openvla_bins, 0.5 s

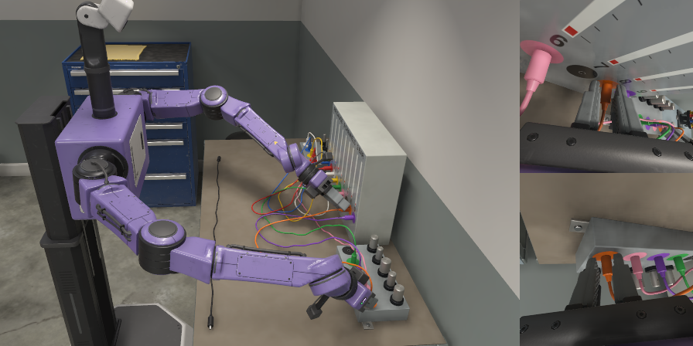R 250 293 1054, 56 42 71, -57 -42 70, 20. L 246 97 1333, 73 68 -7, 7 -18 -98, 20. Base. Camera 1684, 2 -87 -50

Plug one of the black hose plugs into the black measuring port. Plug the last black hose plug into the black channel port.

106 105 105 118 121 130 55 101 98 133 133 118 126 55 128 128 128
